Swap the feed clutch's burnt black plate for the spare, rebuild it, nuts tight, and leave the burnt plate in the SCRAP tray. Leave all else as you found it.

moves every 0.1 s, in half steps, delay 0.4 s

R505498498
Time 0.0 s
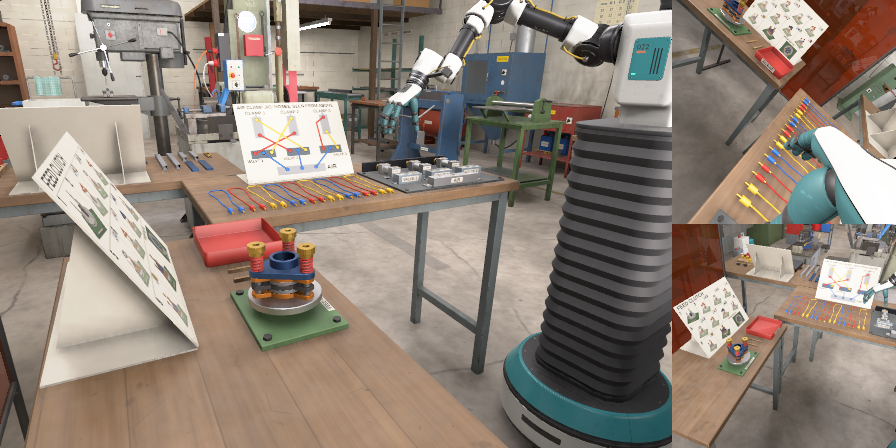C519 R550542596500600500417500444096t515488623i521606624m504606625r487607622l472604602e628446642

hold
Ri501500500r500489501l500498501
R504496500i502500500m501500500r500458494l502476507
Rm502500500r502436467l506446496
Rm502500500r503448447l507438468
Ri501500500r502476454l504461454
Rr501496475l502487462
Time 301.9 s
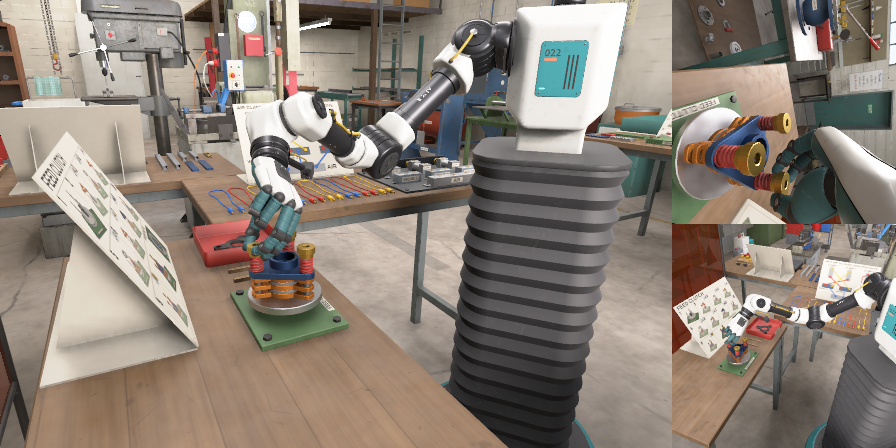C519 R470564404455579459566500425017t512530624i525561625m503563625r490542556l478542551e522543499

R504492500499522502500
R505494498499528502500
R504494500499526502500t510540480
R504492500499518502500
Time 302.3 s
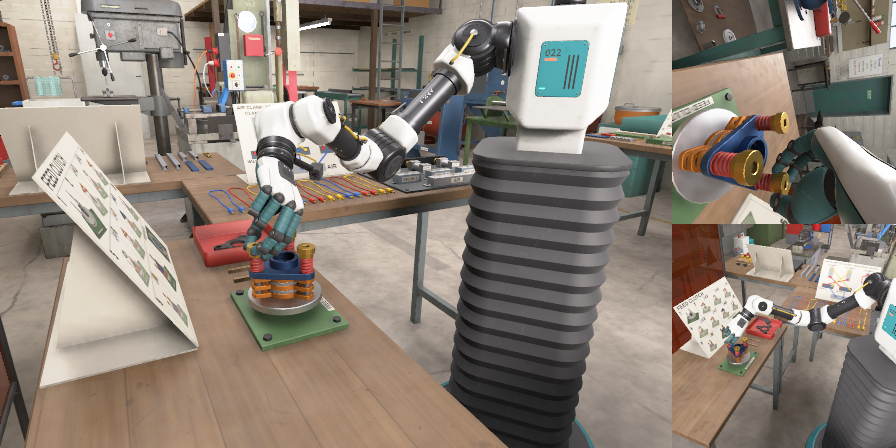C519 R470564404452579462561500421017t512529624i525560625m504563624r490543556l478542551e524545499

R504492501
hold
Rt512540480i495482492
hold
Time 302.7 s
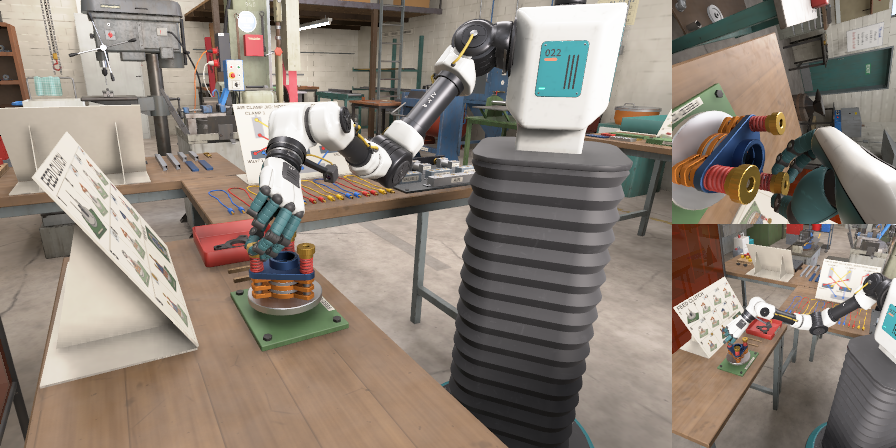C519 R470564404446579471547499412017t511529624i525560624m503562624r490543556l478542551e528548498

hold
hold
R503488503
Rt513541480
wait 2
R504490501500514500500
R504490500500524500500
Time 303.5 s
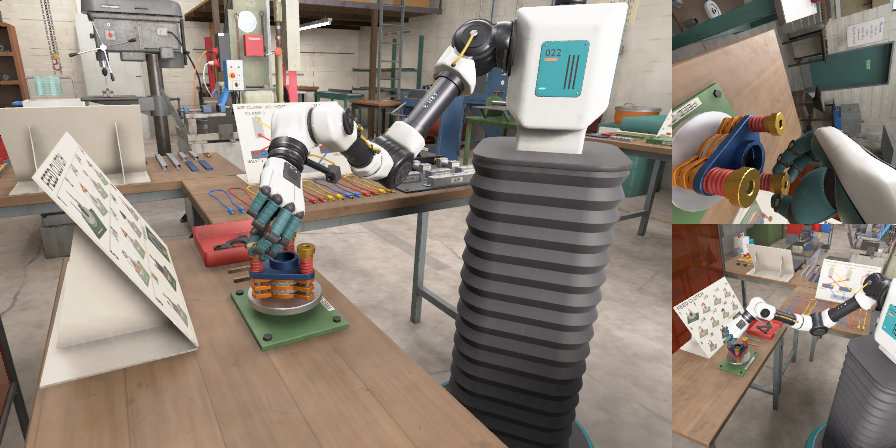C519 R470564404445579472546500411017t511529624i524560624m503562624r490543556l478542551e529549498

R505490498499528502500
R504490500499528502500
R504490500499520502500
hold
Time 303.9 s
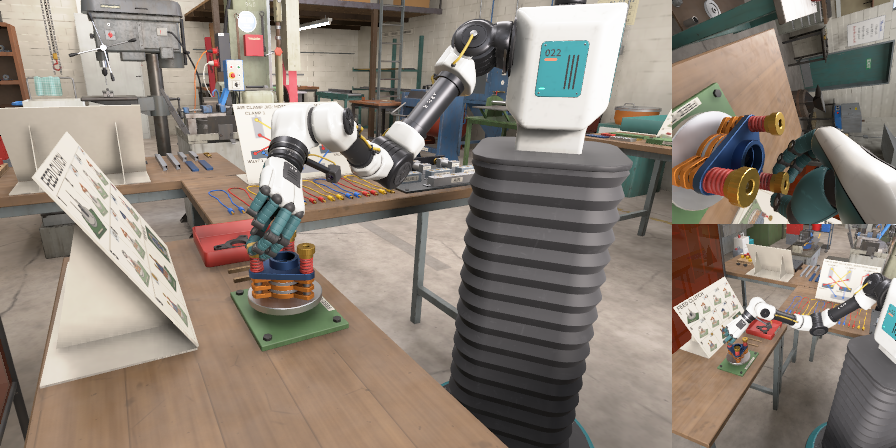C519 R470564404445579473543500410017t512530624i524561624m503562625r490543556l478542551e529549497

Rt515541479i496481492
hold
R504490501499504502500
R504490501499518502500
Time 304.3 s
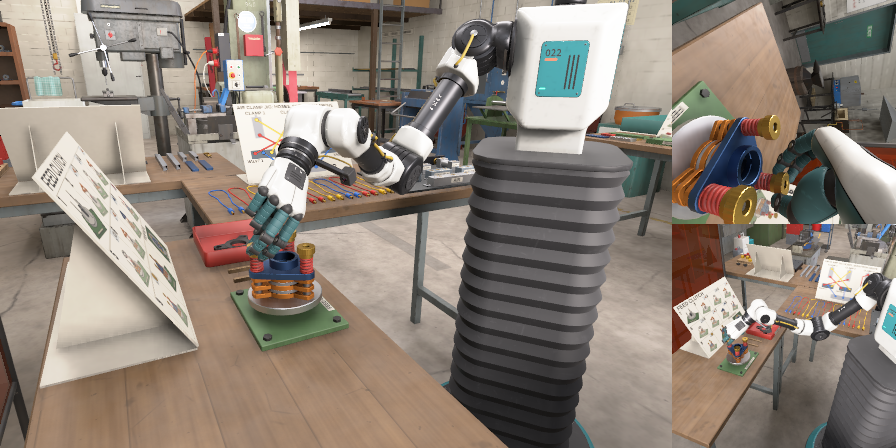C519 R470564404441579483528500404017t511529624i524560624m503562625r490543556l478542551e534551494

R504490500499530502500
R504488500500526500500
hold
Rm502484492
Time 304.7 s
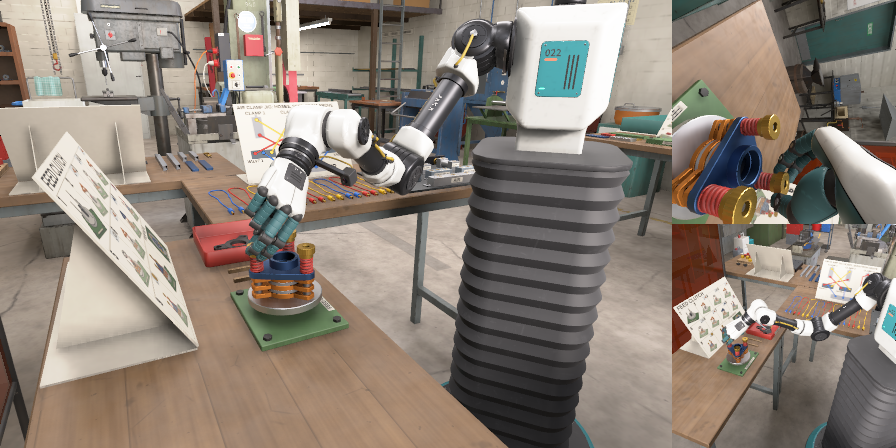C519 R470564403441579483527500404017t512530624i522561625m503562624r490543556l478542551e534551493

hold
R510490502497504501500
R513490501497516501500t513539480i498477490m500485493
R515490499500528500500
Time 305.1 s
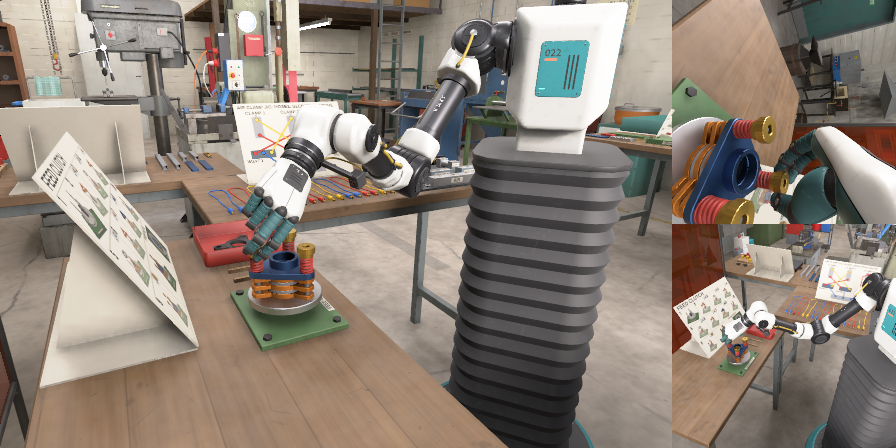C519 R469564403439579492514501401016t512530624i522562625m503560624r490543556l478542551e538552490

R515490499500524500500
Ri495476490m498485493
hold
hold
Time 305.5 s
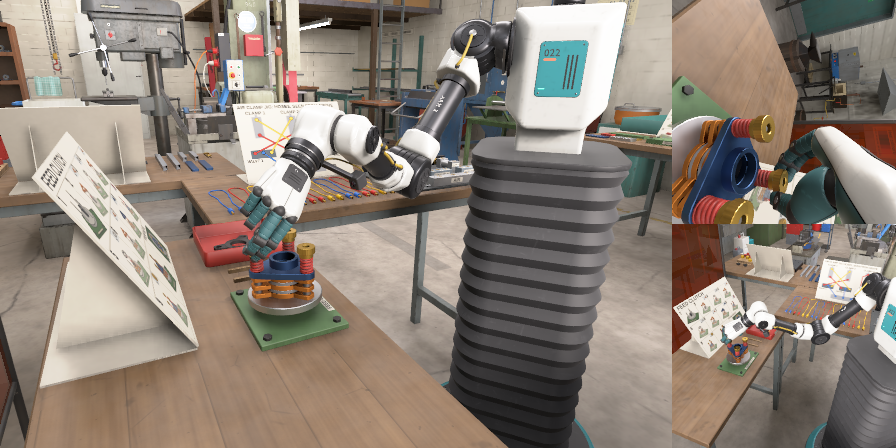C519 R469564403438578494510500400016t513531624i523563625m507561624r490543556l478542551e539552489

Rt511530487i502482493m499489495
Rt504511497i502492498m500496499
Rt500499500i502500500m501501500
Rt499497500i499502500m501503500
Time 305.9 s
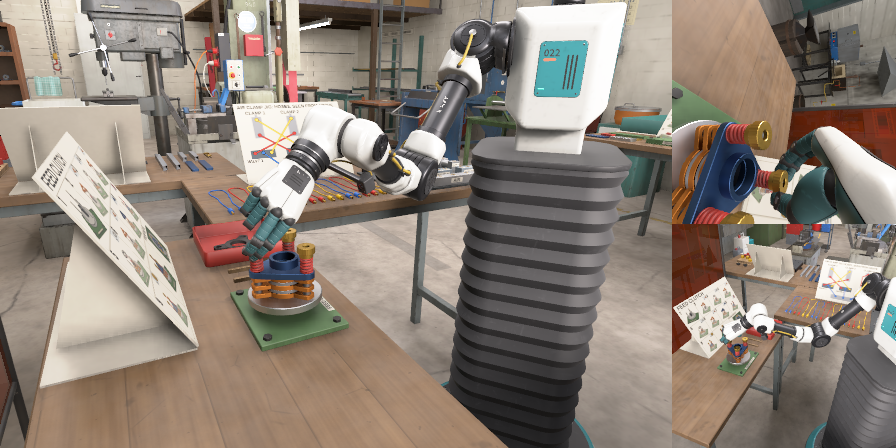C519 R469564403438578500500501400016t513531624i519564625m507561624r490543556l478542551e542553486

Rt500495499i499503499m501505499
Rt501489500i501510499m500511500r500498503l500499501
R504506501t502489500i502512499m500512500r500497504l500498505
R500506500501500498500t502494501i502505500m499507501r500498506l500499504
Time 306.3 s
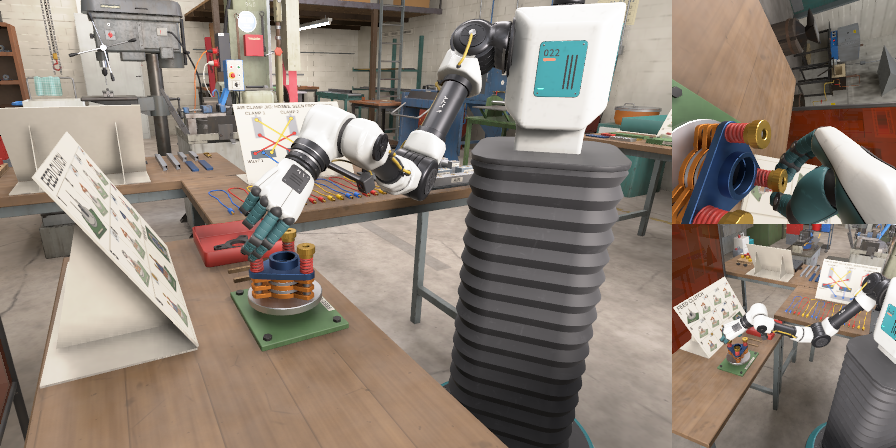C519 R469563403438578501500500400019t513530624i521566626m506562625r490543556l478542551e542553486

Rt501499500i502499500l500499503
Rt501502500r500500503l500500502
Ri501498500m500499500r500500502
Rr500500502l501500502
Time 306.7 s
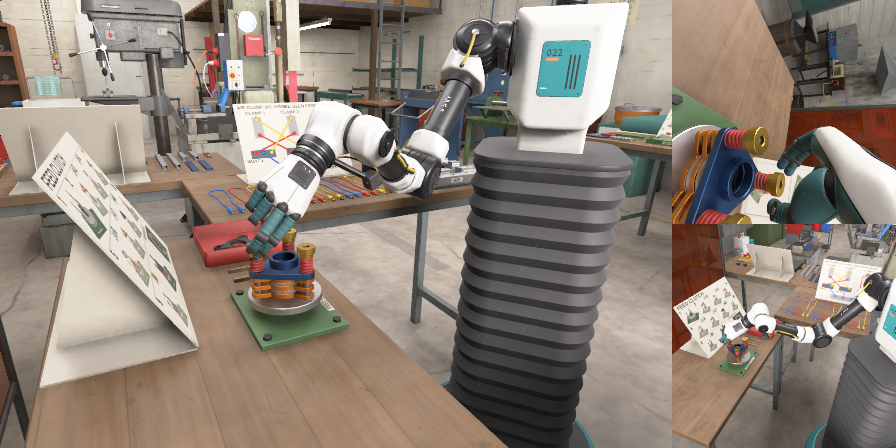C519 R471562403438578500499500400039t513520624i521575625m507573625r490541559l478540553e542553485

Rr500500502
Rr500500502l500500502
R502496501500498500500r500500502l500500502
R503496503500486500500
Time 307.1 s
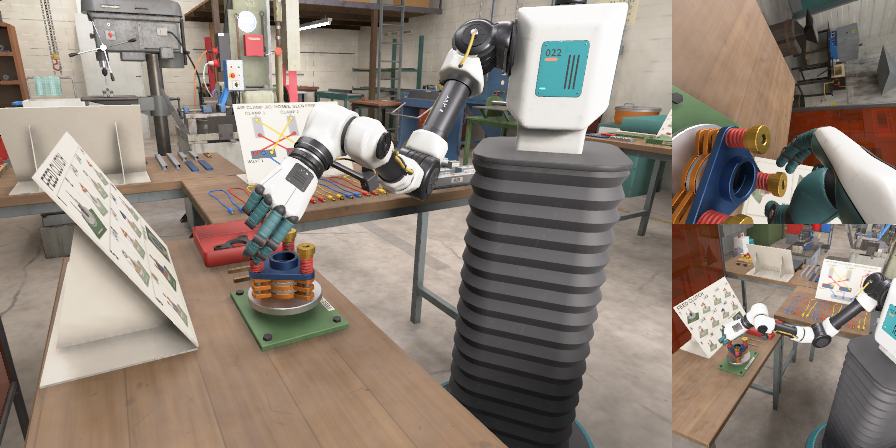C519 R470563403438579500499500400040t515519624i523574625m506574625r490540563l478540557e542553485

R502496505500472500500
R502496507500464500500
R500494506500464500500
R502494505500464500500
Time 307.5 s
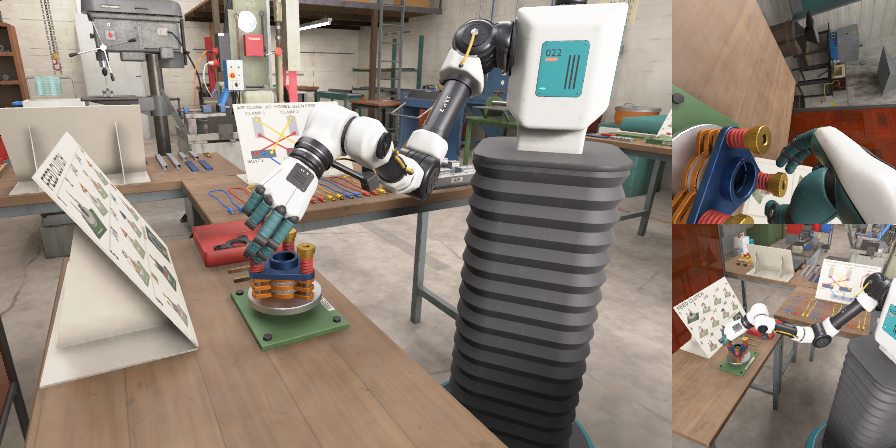C519 R470563403438579500501500400039t515520624i523574625m506574625r490540566l478540559e542553486

R502496505498464499500
R500496504498464499500
R499496504500464500500
R500496504500464500500
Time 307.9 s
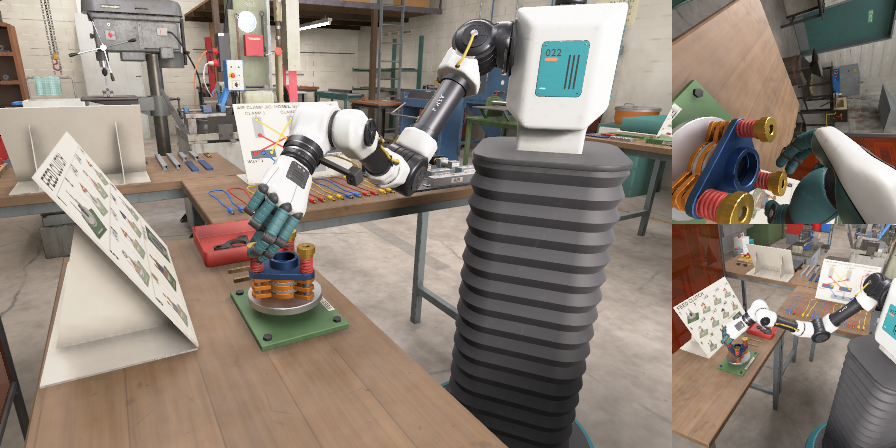C519 R470563404440579485525501403039t515520624i523574625m506574625r490540566l478540560e536552492

R500496504501464498500
R500496506501464498500
R499494504500462500500
R500496504500462500500
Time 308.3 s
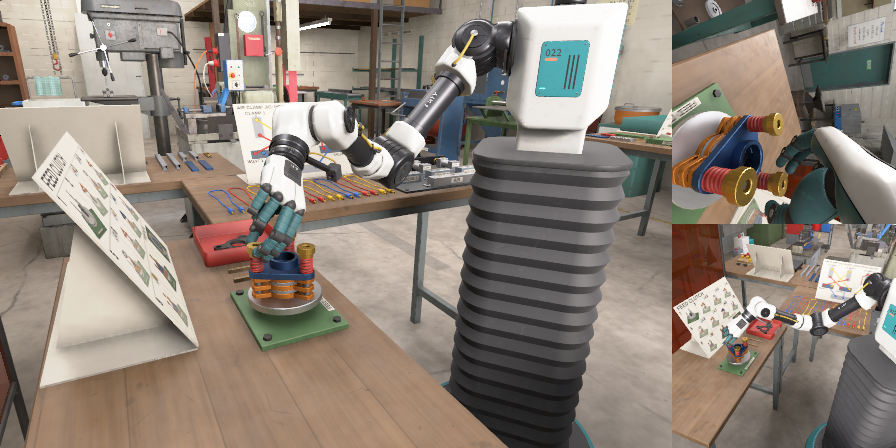C519 R470563404446578470549500413039t515520624i523574625m506574625r490540566l478540560e529549497

R500496504500466500500
R501494503498480499500
R502496501498492499500
R504496501
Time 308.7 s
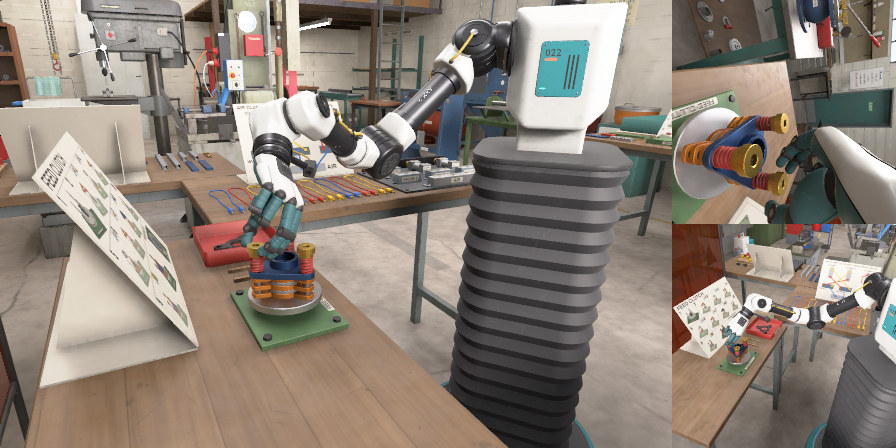C519 R470563404455579457570501428039t515520624i523574625m506574625r490540566l478540560e522543499

hold
Rt500505500i500495500m500495500
hold
Ri500495500m500495500
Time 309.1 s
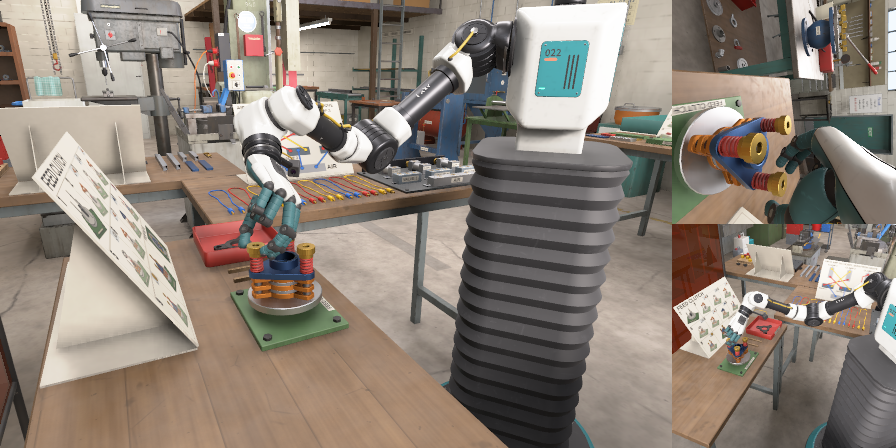C519 R470563404462578451578500438039t515520624i523574625m506574625r490540566l478540560e519540498

Rt500504500i500495500m500495500
Rt500504500i500495500m500495500
Ri500495500m500495500
Rt500504500i500499500m500495500
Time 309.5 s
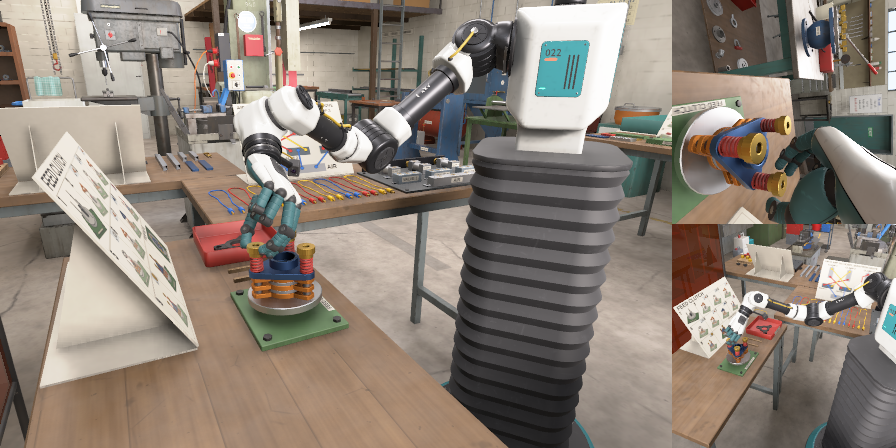C519 R470563404462578451578500438031t515523624i523569625m506570625r490540566l478540560e519540498

Rt500506499i500496499m500496499
Rt502521493i499489496m500490495r500500497l501500498
Rt504535485i498482493m499484491
Rt505538482i497481492m499481490r500500497l501500497
Rt505537483i497480493m499480491r500500497
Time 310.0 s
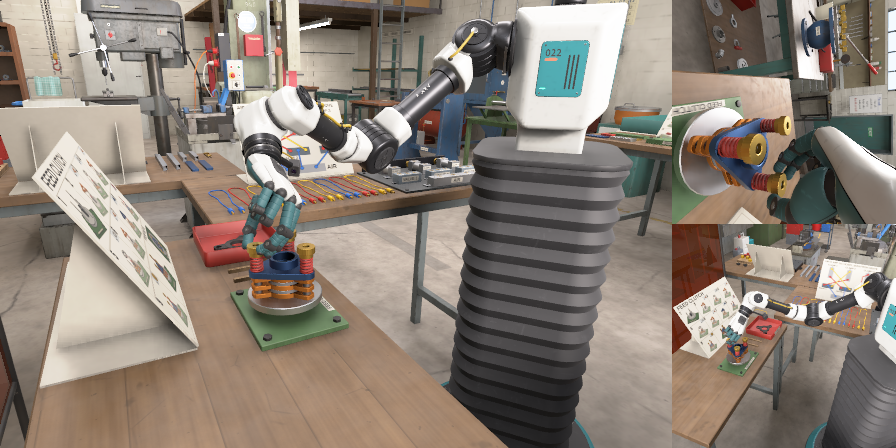C519 R470563404462578451578500438023t515527625i524565626m506565626r490540566l478540560e519540498

Rr500500497l500500498
Rr500500497l500500498
Rr500500497l500500498
R504496501500502500500
R504496501502514501500t505537482m497480490r500501497l500501498
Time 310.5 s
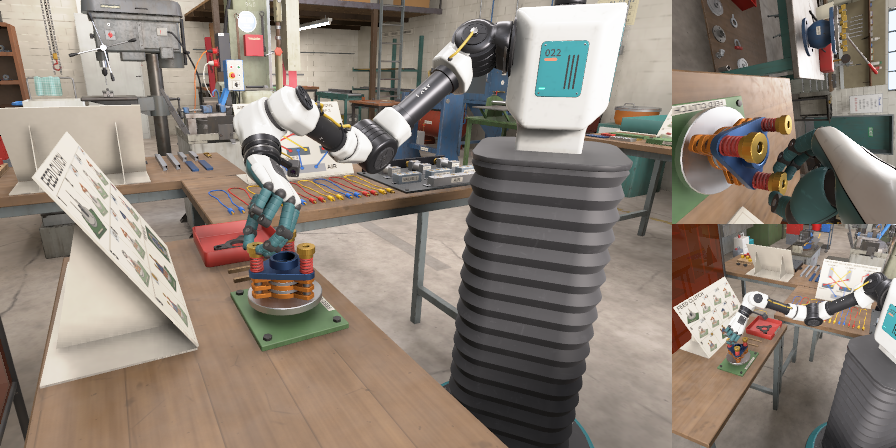C519 R470563404462578451578500438019t515530624i524563625m507564625r490540563l479540557e519540498

R506496500502526501500
R507496498500532500500
R505494498498532499500r499501498l500501498
R505492498498522499500
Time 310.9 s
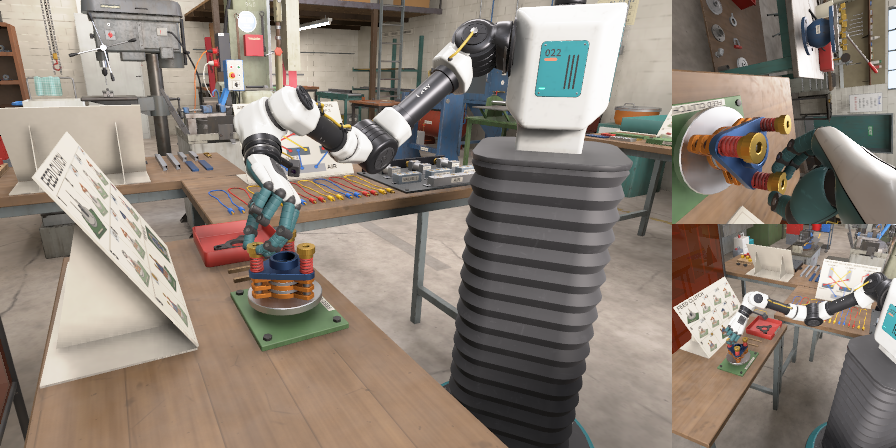C519 R470563404461579452577500437019t515530624i526562625m508564625r490540559l479540554e519540498

hold
Rt509537482r500502499
hold
R503492499499502502500
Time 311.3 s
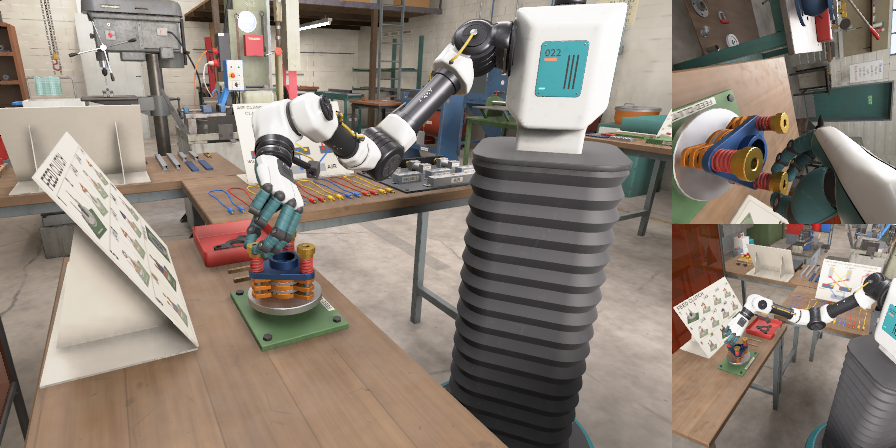C519 R470563404452579462562500422017t512530624i526560625m504564625r490541557l478541552e523544499

R503492499499512502500
R503492497499522502500
R503492497500526500500
R503492497498526499500
R503492499497518501500t511537482i495483493
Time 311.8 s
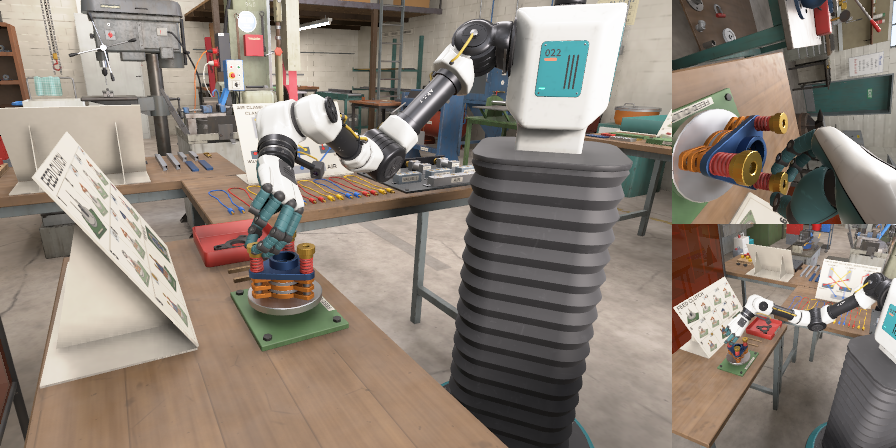C519 R470563404451579463560500420017t513530624i526560625m504564625r490543556l478542551e524545499

hold
hold
R501490498499512502500
R501490496499524502500t512538481
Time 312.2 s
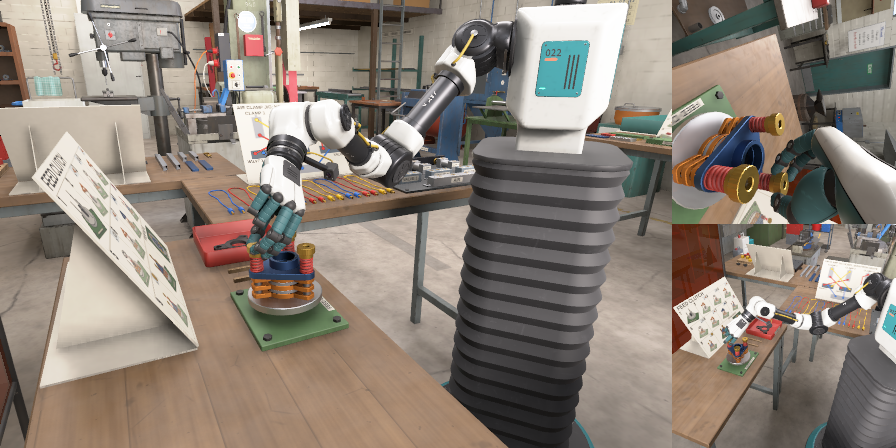C519 R470563404446579472547500411017t511530624i526559624m504564625r490543556l478542551e528548498

R501492496499530502500
R500490496499528502500
R499490497499518502500
Rt514539481m501479490
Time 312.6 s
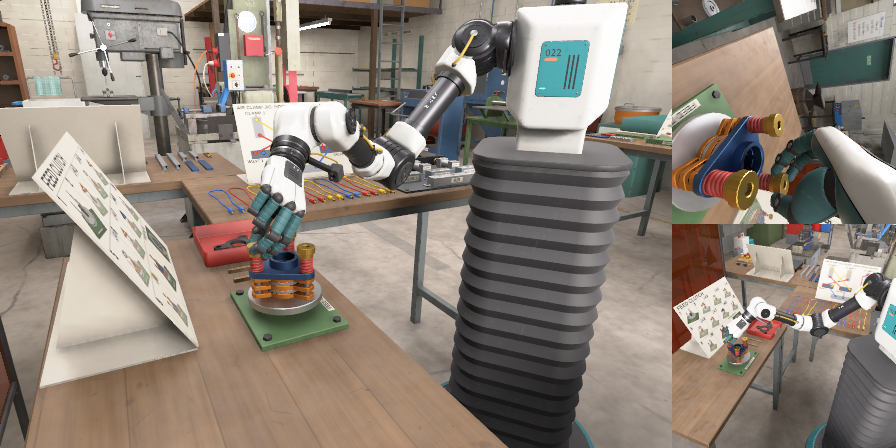C519 R470563404444579475542500409017t512530624i526559624m504564625r490543556l478542551e529549497

Rt509538481i495485493
hold
Rt506529488i496488495m501483493
R494490498497504501500t502510497i499496498m501494498
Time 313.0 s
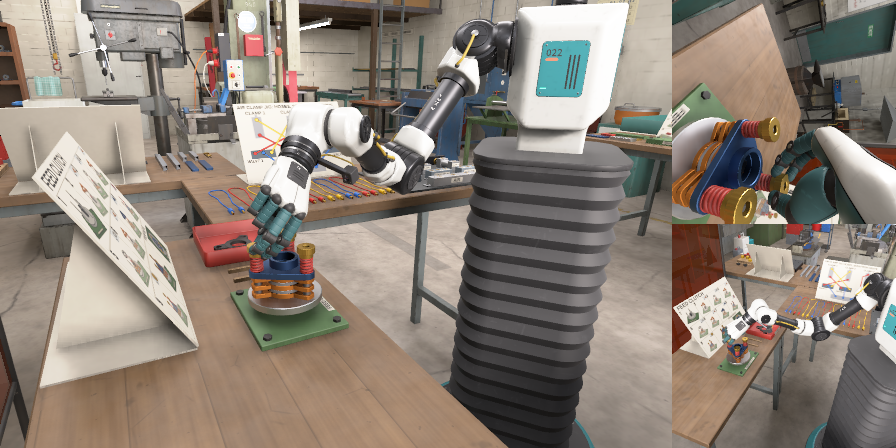C519 R471563404441579483528501404016t516530624i525557624m504565625r490543556l478542551e534551494

Rt501499500i501501500m500501500
Rt501497500i501503500m500503500
Rt501496500i501504500m499505500
Rt499489500i500513500m501512500r500498504l500500503
Rt498489500i499514500m502507500l500499503
R503496503t498494500i496513500m502503500r500498507l501498506
